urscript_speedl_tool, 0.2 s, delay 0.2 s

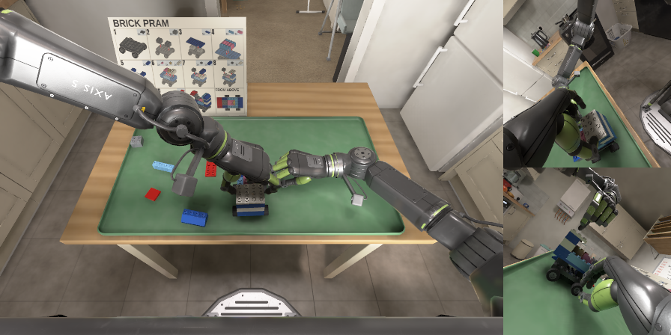R 63 551 333, -70 72 -1, -72 -70 -1, 11, tips 15 33 125, 23 58 124, 6 60 125, -10 40 66, -21 39 59. L -3 441 244, 1 100 -1, -100 1 0, 39, tips 15 -10 116, 15 -85 118, 6 -44 69, -10 -41 61, -22 -40 55. Base. Head 0 55. Camera 594, 0 82 57, 100 0 0

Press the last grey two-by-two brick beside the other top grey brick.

speedl(in_tool([0.000, 0.000, 0.000, 0.00, 0.00, 0.00]), a=5) # right
rq_move(223) # right
set_thumb([0.000, 0.000, 0.000]) # right
set_index([0.000, 0.000, 0.000]) # right
set_middle([0.000, 0.000, 0.000]) # right
set_ring([0.000, 0.000, 0.000]) # right
set_little([0.000, 0.000, 0.000]) # right
speedl(in_tool([0.000, 0.000, 0.000, 0.00, 0.00, 0.00]), a=5) # left
rq_move(147) # left
set_thumb([0.000, 0.000, 0.000]) # left
set_index([0.000, 0.000, 0.000]) # left
set_middle([0.000, 0.000, 0.000]) # left
set_ring([0.001, -0.001, 0.011]) # left
set_little([0.000, 0.000, 0.000]) # left
set_base([0.000, 0.000, 0.00])
set_head([0.00, 0.00])
